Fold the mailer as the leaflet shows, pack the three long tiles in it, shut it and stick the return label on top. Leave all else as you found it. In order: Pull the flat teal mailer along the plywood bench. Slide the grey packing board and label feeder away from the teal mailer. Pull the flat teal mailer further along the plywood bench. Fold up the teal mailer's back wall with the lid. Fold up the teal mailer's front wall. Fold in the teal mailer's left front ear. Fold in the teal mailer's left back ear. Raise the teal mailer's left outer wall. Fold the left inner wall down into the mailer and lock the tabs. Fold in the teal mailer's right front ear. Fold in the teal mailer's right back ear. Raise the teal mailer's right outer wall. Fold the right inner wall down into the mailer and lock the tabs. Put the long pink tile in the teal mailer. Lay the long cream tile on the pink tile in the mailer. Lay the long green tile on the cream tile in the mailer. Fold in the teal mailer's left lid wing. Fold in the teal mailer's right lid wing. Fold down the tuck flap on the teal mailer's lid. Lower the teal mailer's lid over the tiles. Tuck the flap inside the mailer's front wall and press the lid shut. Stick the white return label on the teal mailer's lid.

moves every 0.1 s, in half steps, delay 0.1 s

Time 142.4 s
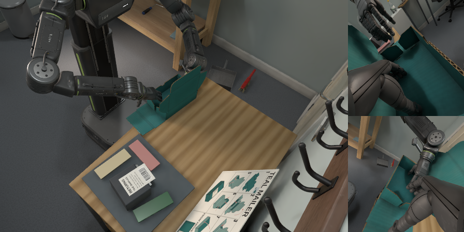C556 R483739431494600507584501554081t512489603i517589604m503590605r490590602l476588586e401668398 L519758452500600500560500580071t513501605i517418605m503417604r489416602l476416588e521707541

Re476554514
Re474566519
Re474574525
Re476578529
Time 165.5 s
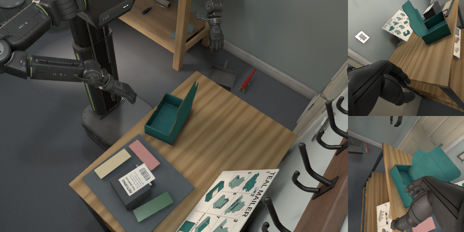C556 R458724422499600500599501513064t512501605i518577605m503577605r489578602l477579590e366654401 L559729510502599486482514597018t512476605i517446605m504446605r490445602l477443592e522672602

B516458514
B519450517
B522443519
B524440521
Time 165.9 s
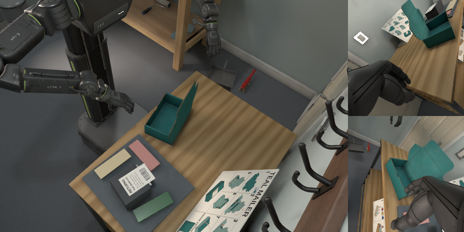C556 R456725403500600500599500517064t512501605i518577605m503577605r489578602l477579590e365654379 L553729496503599487477514596018t512476605i517446605m504446605r490445602l477443592e512672586

B524440521
B523443520
B520448518
B517456515
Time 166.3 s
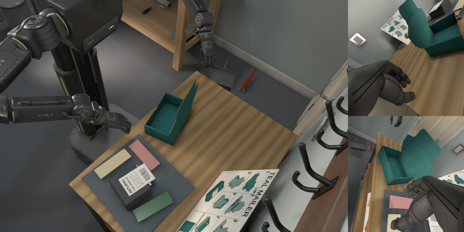C556 R455725380500600500597500523064t512501605i518577605m503577605r489578602l477579590e366654351 L546729479504599487472514595018t513476605i517446605m504446605r490445602l477443592e500672567

B513466512
B509478508
hold
hold
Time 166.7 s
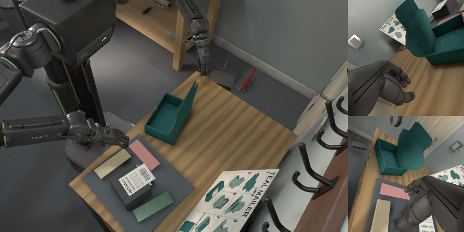C556 R455725368500600500597500526064t512501605i518577605m503577605r489578602l477579590e367654339 L543729469505599487469513594018t513476605i517446605m504446605r490445602l477443592e496672558

hold
hold
R497500497502500499500
hold
